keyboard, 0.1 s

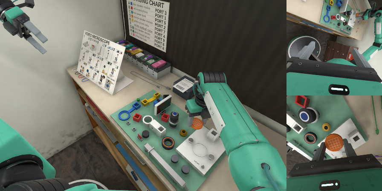R 207 519 389, 0 100 0, 98 0 18, 52. L -384 245 552, 62 76 -22, 56 -62 -54, 110. Camera 651, -2 68 73, 100 3 0

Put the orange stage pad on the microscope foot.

R> d5 f12 s19 x10
